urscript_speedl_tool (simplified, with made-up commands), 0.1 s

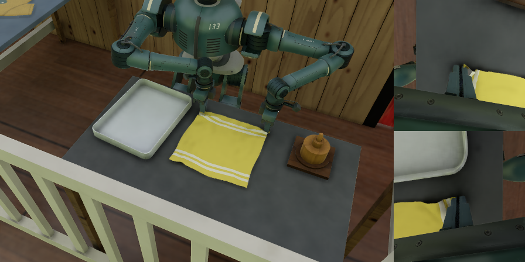R 42 1030 1024, 0 100 -3, 40 2 92, 3. L 293 1030 916, -2 100 -3, -40 -4 -92, 3. Base. Camera 1051, 1 75 66, 100 -2 0

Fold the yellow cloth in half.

right: speedl(in_tool([-0.017, -0.108, -0.155, -0.03, 0.01, 0.00]), a=5)
right: rq_move(255)
left: speedl(in_tool([-0.014, 0.109, -0.152, -0.03, 0.02, 0.00]), a=5)
left: rq_move(255)
set_base([0.000, 0.000, 0.00])
